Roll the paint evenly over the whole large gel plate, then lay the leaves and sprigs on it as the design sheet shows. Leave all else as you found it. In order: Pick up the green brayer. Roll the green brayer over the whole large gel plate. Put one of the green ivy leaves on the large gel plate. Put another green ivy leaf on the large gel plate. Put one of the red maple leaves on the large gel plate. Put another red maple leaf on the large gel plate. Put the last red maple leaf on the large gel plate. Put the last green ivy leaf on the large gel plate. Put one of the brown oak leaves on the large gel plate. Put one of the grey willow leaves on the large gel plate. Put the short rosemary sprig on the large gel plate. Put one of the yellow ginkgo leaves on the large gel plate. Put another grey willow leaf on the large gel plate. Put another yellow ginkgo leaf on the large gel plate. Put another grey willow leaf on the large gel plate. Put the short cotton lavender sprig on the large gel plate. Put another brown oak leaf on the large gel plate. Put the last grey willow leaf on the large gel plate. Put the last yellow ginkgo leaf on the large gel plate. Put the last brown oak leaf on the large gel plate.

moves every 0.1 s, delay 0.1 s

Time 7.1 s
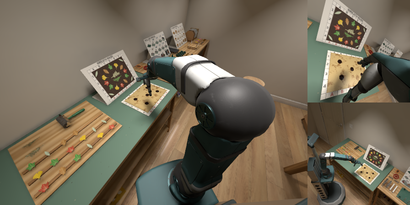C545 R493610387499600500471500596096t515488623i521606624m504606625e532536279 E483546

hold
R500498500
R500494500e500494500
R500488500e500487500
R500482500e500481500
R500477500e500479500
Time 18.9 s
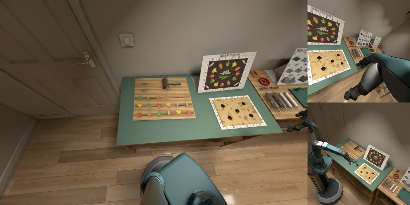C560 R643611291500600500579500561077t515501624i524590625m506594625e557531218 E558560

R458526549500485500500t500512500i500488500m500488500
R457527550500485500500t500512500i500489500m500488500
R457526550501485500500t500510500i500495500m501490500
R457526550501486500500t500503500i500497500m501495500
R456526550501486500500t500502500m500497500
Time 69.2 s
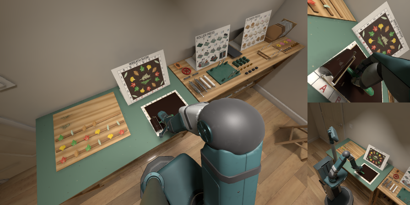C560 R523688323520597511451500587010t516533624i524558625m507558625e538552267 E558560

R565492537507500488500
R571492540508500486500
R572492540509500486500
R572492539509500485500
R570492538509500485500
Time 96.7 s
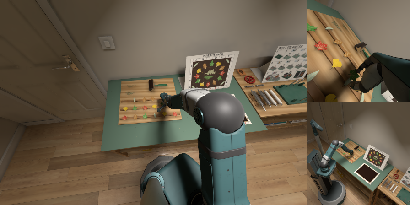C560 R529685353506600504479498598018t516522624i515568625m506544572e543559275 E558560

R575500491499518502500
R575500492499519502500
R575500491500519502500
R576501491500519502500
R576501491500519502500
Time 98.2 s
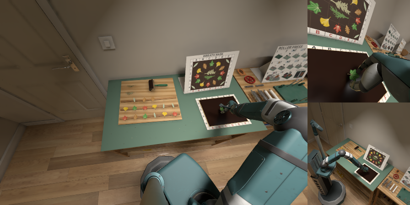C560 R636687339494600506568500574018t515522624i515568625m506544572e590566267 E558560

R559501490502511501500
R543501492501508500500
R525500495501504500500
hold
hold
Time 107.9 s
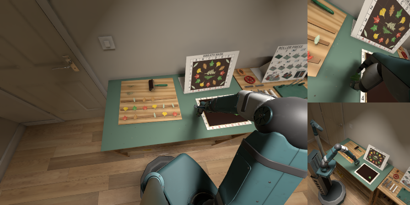C560 R588685331497598479527521594018t515523624i515568625m507544572e570554267 E558560

R548506497506471474500
R542505497505476476500
R533504498503482480500
R521503498502489487500
R510501499501495494500
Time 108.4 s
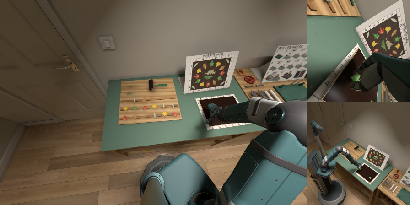C560 R609687331539592495492509599018t515523624i515568625m507544572e576557267 E558560

hold
hold
R500500499500500500500
R500504499
R501510500500501501500
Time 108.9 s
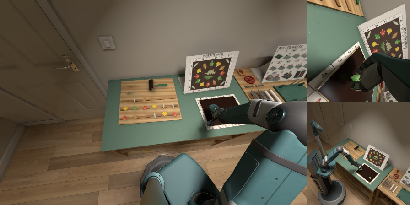C560 R612687331545589497488509599018t515523624i515568625m507544572e577558268 E558560

R501514500
R501513500
R500508499t500501500i500499500
R500503500t500499500i500499500
Rt500498500i500502500
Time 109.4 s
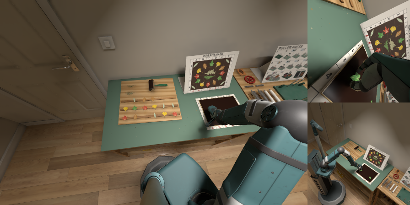C560 R612692331544590497489509599019t515522625i515568625m507544572e579561271 E558560

Rt500496500i500504500
Rt500496500i500505500
Rt500497500i500505500m500500501
Rt500499500m500500502
hold
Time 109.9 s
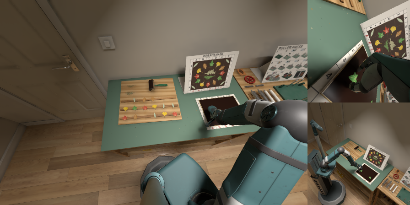C560 R612692331544590497489509599025t515518624i515574625m507544572e579561271 E558560

hold
hold
R494489500500499500500t500496500i500505500
R485479501500498501500
R463481504500495502500t500496500m500500501
R443491507501491502500
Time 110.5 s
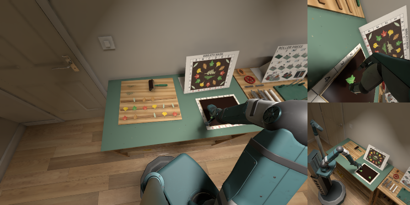C560 R607687331543590498487508599031t515515624i515579625m507544574e576558269 E558560

R432496509501489503500
R430497509501489503500
R429496509501489504500
R427497509500488504500
R427498509500488504500
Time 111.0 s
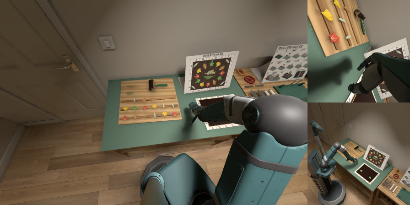C560 R573685336538592508468506594033t515514624i515579625m507544574e561554269 E558560

R427499509500488504500
R426499509500488504500
R426499509500489504500
R426500509500489504500
R426500509500489504500
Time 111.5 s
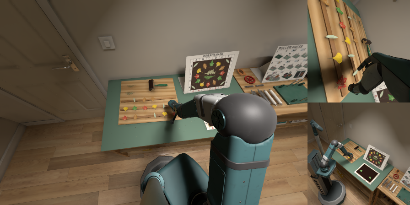C560 R536684342530594514448504586033t515514624i515579625m507544574e545554270 E558560

R426501509499490504500
R426501508499491504500
R426502508499491504500
R429502508499492503500
R441501506500493503500
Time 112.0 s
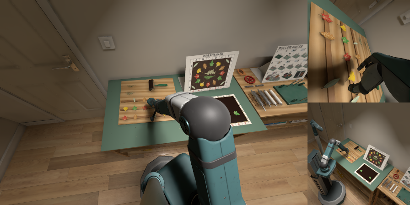C560 R500685347522596517434502575033t515514624i515579625m507544574e528559272 E558560

R456500504500496503500
R476500501500498502500
R490500500
hold
hold
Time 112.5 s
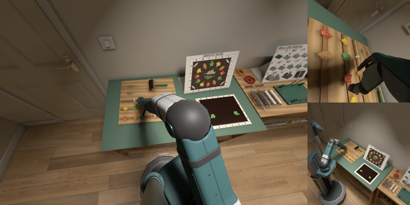C560 R484685349519597518430500572033t515514624i515579625m507544574e521563273 E558560

R499512499
R499522499
R499523500
R500516500t500506500i500495500
R500508500
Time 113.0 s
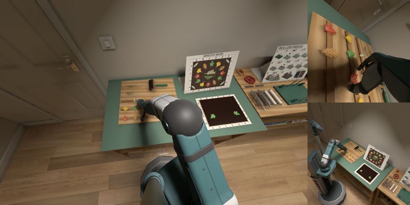C560 R484693349518597518430500572032t515514624i515579625m507544574e519568275 E558560

Rt500506500i500495500
Rt500505500i500495500
Rt500504500i500495500
Rt500500499i500499500
Rt500501500m500500499
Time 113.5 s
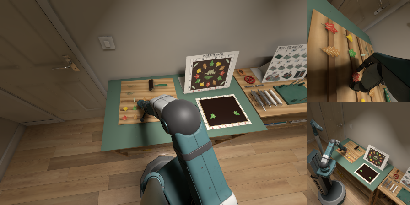C560 R484694349518597518430500572023t515520625i515573626m507544574e519569277 E558560

Rm500500498
Rt500502500i500498500
Rm500500498
Ri500497500
R501498499t500502500
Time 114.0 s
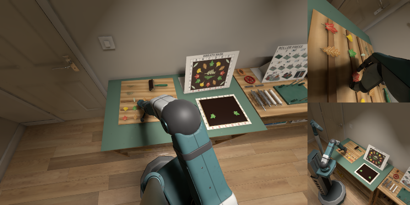C560 R484694349518597518430500572023t515520625i515573626m507544572e519569276 E558560

R504488499500501500500
R511478500499503501500
R532481501499508502500
R554490501499514503500
R566495501498517503500
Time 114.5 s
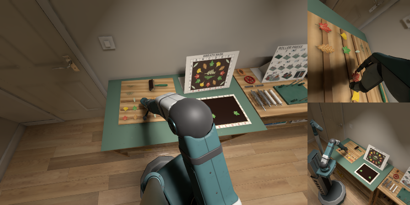C560 R493687349518597516436499577023t515520625i515573626m507544572e523564274 E558560

R569497500498518503500
R569498501498518503500
R571498501499518503500
R572497501499519503500
R572497501499519503500
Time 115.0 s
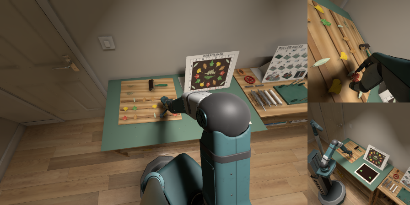C560 R528686348515599508465498594023t515520625i515573626m507544572e538558274 E558560

R572498501499519503500
R572499500499519503500
R572499500500520503500
R572498500500520503500
R573499500500519503500
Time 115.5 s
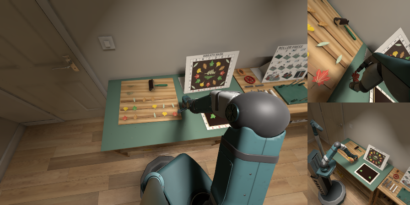C560 R567685348509600502503498600023t515520625i515573626m507544572e558557273 E558560

R573500500500519503500
R572500499501518503500
R572500499501518503500
R572501499501518503500
R572502499501517503500
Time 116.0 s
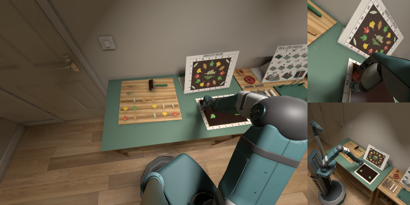C560 R602685348503600500536499593023t515520625i515573626m507544572e574561272 E558560

R572502498501517503500
R572502498501516503500
R572501498502516503500
R571501499502515502500
R571502498502515502500
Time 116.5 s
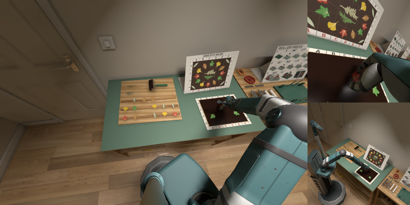C560 R635686347497600502560500580023t515520625i515573626m507544572e587567271 E558560

R568502498502514502500
R556501498502511502500
R540501499501508501500
R522500499501504500500
hold
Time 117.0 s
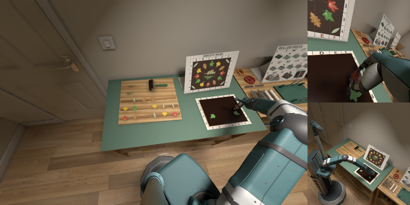C560 R662686347494600505574501567023t515520625i515573626m507544572e600579270 E558560

hold
hold
hold
hold
R501507500500499499500
R501513501499498499500
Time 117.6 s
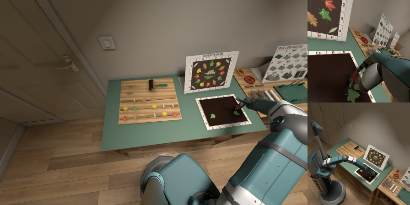C560 R663686346495600506574500567023t515520625i515573626m507544572e601580270 E558560

R501514501
R501510501i500498500
R500505500t500501500i500499500
Rt500499500i500501500
R500500500t500496500i500503500
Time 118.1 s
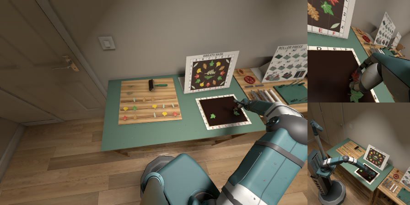C560 R663692347495600505573500568023t515520625i515573626m507544572e602584271 E558560

Rt500495500i500505500
hold
Rt500498500i500502500m500500501
Rt500500499m500500502
Rt500501500i500499500
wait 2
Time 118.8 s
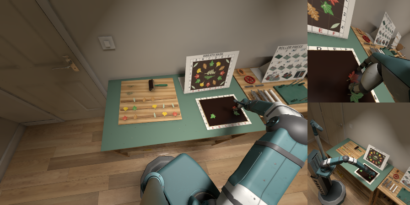C560 R663692347495600505573500568029t515516625i515577626m507544574e602584271 E558560

hold
R493491499500499500500t500498500i500501500m500500501
R483483498500497499500
R462485496500494499500
R443493495499492499500
R432498495499490499500
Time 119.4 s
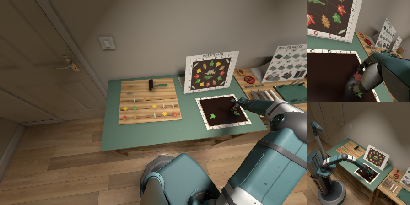C560 R649687345496600505568499573031t515515625i515578626m507544574e595573270 E558560

R429498495499488499500
R428498494498488499500
R428498495498487500500
R428498495499487500500
R428498495499486499500
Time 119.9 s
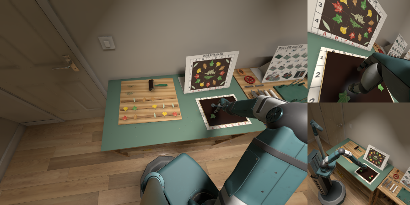C560 R617686342498600502552499586031t515515625i515578626m507544574e583563270 E558560

R427498495499485499500
R427498495499485499500
R427498496499484499500
R426499495499484499500
R426499495499483499500
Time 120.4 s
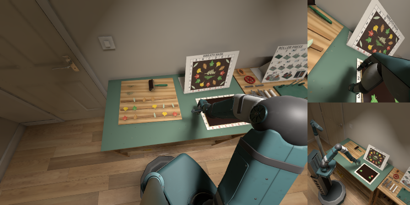C560 R580684340500600501527499596031t515515625i515578626m507544574e567555269 E558560

R426499495500483499500
R426499495500483499500
R425500494499482499500
R425500494500482499500
R425500494500482499500
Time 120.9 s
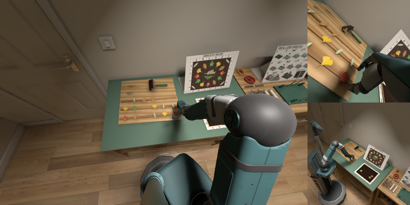C560 R544684337503600501495500600031t515515625i515578626m507544574e550553269 E558560

R425500494500482499500
R425501493500482499500
R425501493500482499500
R425501493500483500500
R425501493501483500500
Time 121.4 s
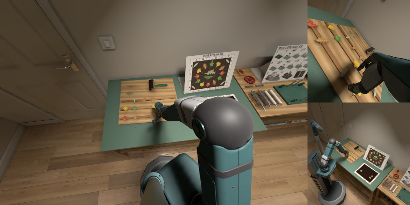C560 R504684334505600502461500592031t515515625i515578626m507544574e530554268 E558560

R425501492501483499500
R425500492501484499500
R426501492500485500500
R426501492501486500500
R429501492501486500500
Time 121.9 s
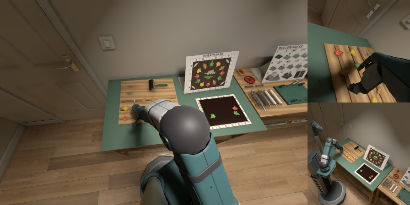C560 R471685331506600504439500579031t515515625i515578626m507544574e517559266 E558560

R441500492501489500500
R456500494501492500500
R476500497
hold
hold
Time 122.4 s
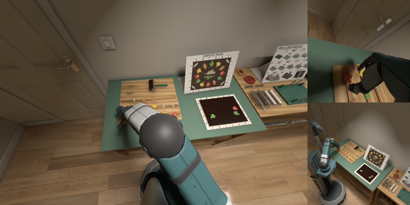C560 R449685329506600506428500569031t515515625i515578626m507544574e506565265 E558560

R499500499500500500500
R499500499
hold
R499501499
R498511497
R496521496499500501500
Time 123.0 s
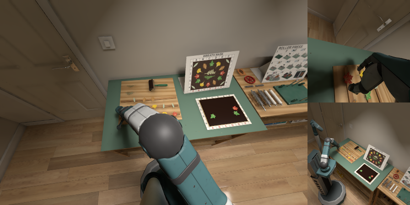C560 R448686329506600506428500569031t515515625i515578626m507544574e505566265 E558560

R497522497
R498515499t500506500i500494500
R500508499
Ri500493500
Rt500505500i500493500
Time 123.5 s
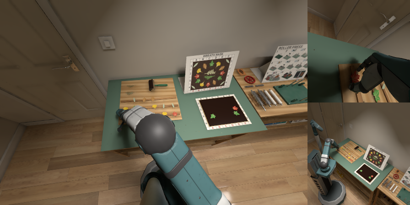C560 R447694328505600505428500569026t515518625i515574626m507544574e502571267 E558560

Rt500502499i500497499
Ri500497499m500500499
Rm500500498
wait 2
R503488500500499499500
R510477501500498496500
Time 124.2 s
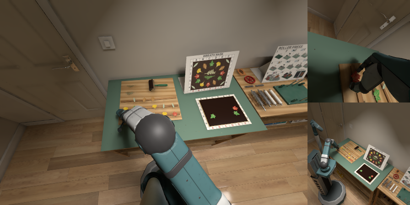C560 R447694328505600505428500569024t515519624i515572626m507544573e503570266 E558560

R530479502500493489500
R550489504499487483500
R561495506497484480500
R565496507496483480500
R566496507494483481500
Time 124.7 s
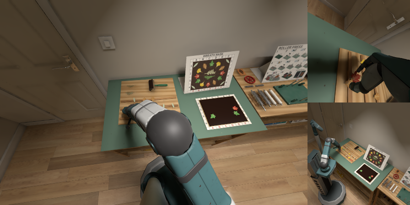C560 R469686329529596507419520554024t515519624i515571626m507544573e513561266 E558560

R567496507492483482500
R568496507491482483500
R568497507490482485500
R568498507488483488500
R569499507487483490500
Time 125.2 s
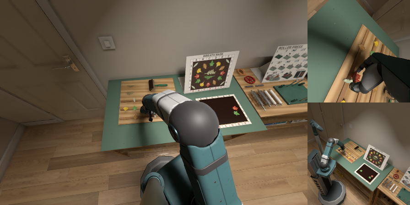C560 R501684332551586507416548526024t515519624i515571626m507544573e523559270 E558560

R569499507486483492500
R569500507486484494500
R569500507485484497500
R569501507484485499500
R568502506484485501500
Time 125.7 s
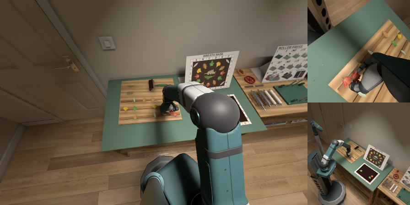C560 R536683335560580504421560487024t515519624i515571626m507544573e538562277 E558560

R567502506485486504500
R566502506485486506500
R566503506485486509500
R566504507486486511500
R566504507487487513500
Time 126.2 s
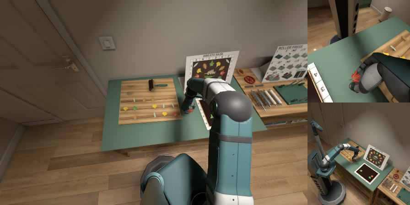C560 R576684337551586496425542449024t515519624i515571626m507544573e562578287 E558560

R565504507489488515500
R562504507490489516500
R550503506492491514500
R536503505495494511500
R517502503498497506500
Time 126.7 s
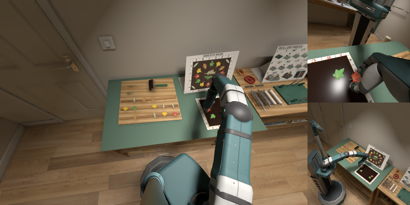C560 R605686339529595488429513431024t515519624i515571626m507544573e579600290 E558560

hold
hold
hold
R499500501500500500500
hold
